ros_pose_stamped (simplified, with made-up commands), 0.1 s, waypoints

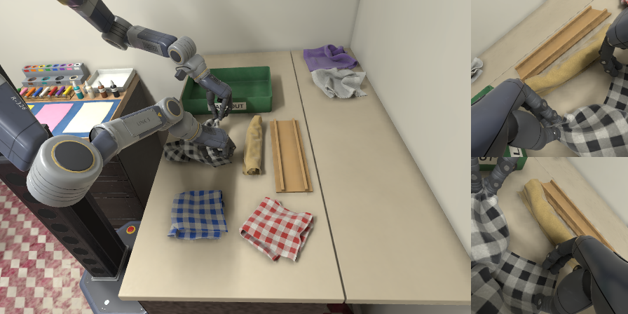R 479 13 21, 1 3 -100, 94 34 2, 37, tips 15 21 125, 24 73 126, 6 73 125, -10 41 66, -22 40 59. L 479 173 57, -4 -13 -99, -98 18 2, 1, tips 14 -35 126, 24 -50 125, 5 -52 126, -10 -43 56, -22 -42 51. Base. Camera 602 -631 641, -8 71 -70, 100 4 -7
right_pose: {position: {x: 0.4790, y: 0.0129, z: 0.0209}, orientation: {x: -0.575, y: -0.818, z: -0.014, w: 0.006}}
right_gripper: {position: 0.0368}
right_thumb: {thumb_x: 0.0149, thumb_y: 0.0210, thumb_z: 0.1248}
right_index: {index_x: 0.0240, index_y: 0.0728, index_z: 0.1256}
right_middle: {middle_x: 0.0061, middle_y: 0.0729, middle_z: 0.1254}
right_ring: {ring_x: -0.0097, ring_y: 0.0406, ring_z: 0.0655}
right_little: {little_x: -0.0215, little_y: 0.0396, little_z: 0.0590}
left_pose: {position: {x: 0.4793, y: 0.1727, z: 0.0574}, orientation: {x: 0.640, y: -0.765, z: 0.038, w: 0.058}}
left_gripper: {position: 0.0010}
left_thumb: {thumb_x: 0.0135, thumb_y: -0.0350, thumb_z: 0.1258}
left_index: {index_x: 0.0241, index_y: -0.0497, index_z: 0.1255}
left_middle: {middle_x: 0.0048, middle_y: -0.0524, middle_z: 0.1262}
left_ring: {ring_x: -0.0104, ring_y: -0.0430, ring_z: 0.0555}
left_little: {little_x: -0.0219, little_y: -0.0416, little_z: 0.0506}
base: {forward: 0.0000, left: 0.0000, turn_left: 0.000}

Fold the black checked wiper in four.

right_pose: {position: {x: 0.4782, y: 0.0123, z: 0.0173}, orientation: {x: -0.575, y: -0.818, z: -0.014, w: 0.006}}
right_gripper: {position: 0.0371}
right_thumb: {thumb_x: 0.0150, thumb_y: 0.0208, thumb_z: 0.1248}
right_index: {index_x: 0.0240, index_y: 0.0729, index_z: 0.1256}
right_middle: {middle_x: 0.0060, middle_y: 0.0734, middle_z: 0.1254}
right_ring: {ring_x: -0.0097, ring_y: 0.0406, ring_z: 0.0657}
right_little: {little_x: -0.0214, little_y: 0.0396, little_z: 0.0590}
left_pose: {position: {x: 0.4793, y: 0.1734, z: 0.0569}, orientation: {x: 0.640, y: -0.765, z: 0.038, w: 0.058}}
left_gripper: {position: 0.0000}
left_thumb: {thumb_x: 0.0171, thumb_y: -0.0601, thumb_z: 0.1169}
left_index: {index_x: 0.0216, index_y: -0.0420, index_z: 0.1220}
left_middle: {middle_x: 0.0049, middle_y: -0.0419, middle_z: 0.1206}
left_ring: {ring_x: -0.0107, ring_y: -0.0433, ring_z: 0.0553}
left_little: {little_x: -0.0214, little_y: -0.0416, little_z: 0.0506}
base: {forward: 0.0000, left: 0.0003, turn_left: 0.000}
